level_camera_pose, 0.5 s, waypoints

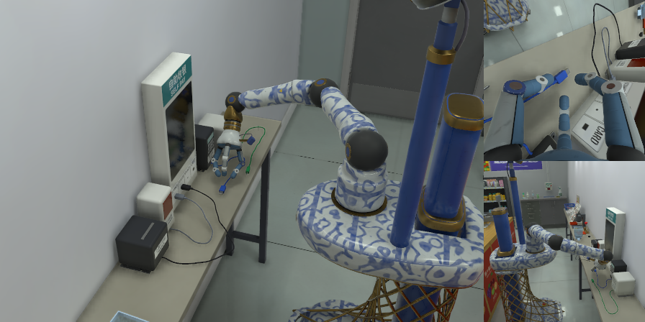R -51 1143 1562, -14 72 -68, -90 -37 -21, 39, tips 0 -28 147, 24 14 147, -24 14 146. Base. Camera 1977, 0 57 82, 100 0 0
R487786640486572432410463479039t500500500i500500500m500500500 B500500500

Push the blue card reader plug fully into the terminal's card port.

R488787641484570430407466487039
